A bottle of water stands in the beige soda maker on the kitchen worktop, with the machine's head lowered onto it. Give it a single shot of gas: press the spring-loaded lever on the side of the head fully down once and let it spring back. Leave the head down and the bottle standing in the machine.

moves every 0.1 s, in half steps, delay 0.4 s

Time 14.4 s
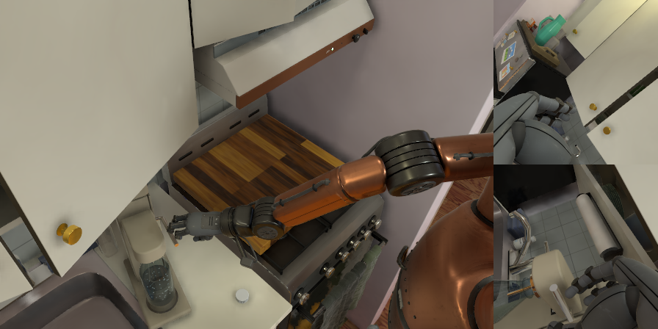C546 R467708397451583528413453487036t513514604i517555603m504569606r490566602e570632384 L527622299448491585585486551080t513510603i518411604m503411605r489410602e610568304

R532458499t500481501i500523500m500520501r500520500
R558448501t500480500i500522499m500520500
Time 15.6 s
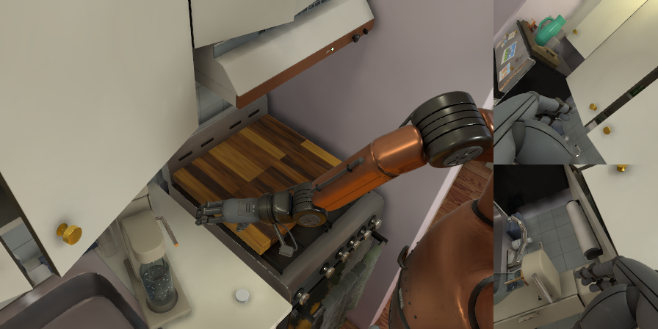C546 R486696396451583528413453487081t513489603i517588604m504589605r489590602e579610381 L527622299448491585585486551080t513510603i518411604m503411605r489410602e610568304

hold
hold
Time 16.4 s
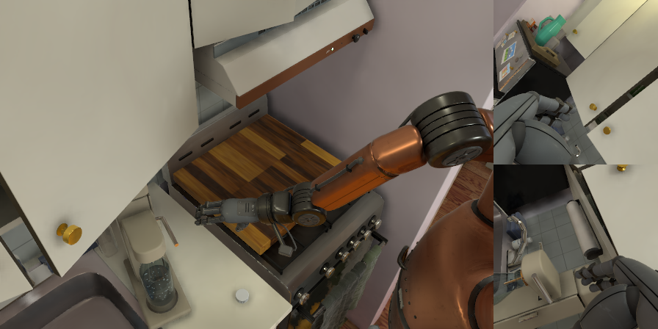C546 R486695397451583528413453487081t513489603i517588604m504590605r489590602e579610381 L527622299448491585585486551080t513510603i518411604m503411605r489410602e610568304

done
